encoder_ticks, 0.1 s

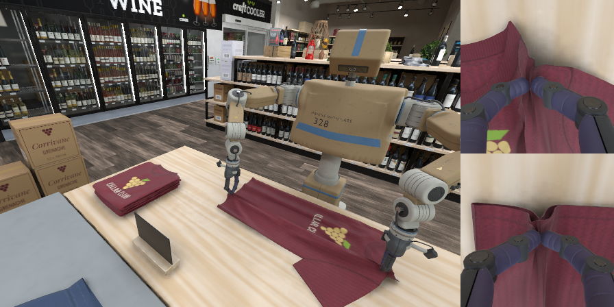R joints 90 33 -115 79 -64 4 -43, 437 -314 856, 0 0 -100, -100 0 0, 0, tips 0 -5 146, 0 11 146. L joints 90 31 -116 77 -64 5 -43, 443 304 856, 0 0 -100, 100 -1 0, 0, tips 0 2 145, 0 -15 146. Torso joints 549. Base. Camera 1120 186 1469, -72 -54 -44, -61 79 3
3071,2423,734,2944,1317,2093,1559,0,0,-5,146,0,11,146,3072,2397,728,2922,1321,2105,1560,0,0,2,145,0,-15,146,549,0,0,2048

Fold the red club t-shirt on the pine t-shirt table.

3077,2429,737,2955,1309,2095,1563,0,0,24,127,0,-30,119,3077,2402,731,2935,1313,2106,1566,0,0,-24,126,0,26,120,549,0,0,2048
